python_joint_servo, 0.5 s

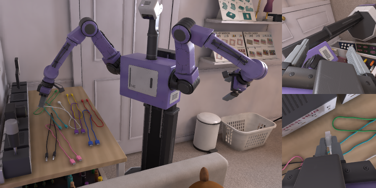R joints 149 9 -31 115 17 -18 9, 443 -499 76, 22 -24 -95, -72 -69 0, 16. L joints 157 -6 -90 124 30 -119 63, 34 438 304, -48 -57 -67, 69 24 -69, 94. Torso joints 686. Base. Camera 1177 722 675, -77 -53 -36, -59 81 5
right.servo_j([2.602, 0.158, -0.544, 2.012, 0.298, -0.316, 0.163])
right.gripper.move(0.016)
left.servo_j([2.733, -0.097, -1.568, 2.169, 0.531, -2.068, 1.096])
left.gripper.move(0.094)
torso.move(0.686)
base.move(0.000, 0.000, 0.000)

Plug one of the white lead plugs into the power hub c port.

right.servo_j([2.517, 0.281, -0.417, 1.867, 0.193, -0.312, 0.000])
right.gripper.move(0.000)
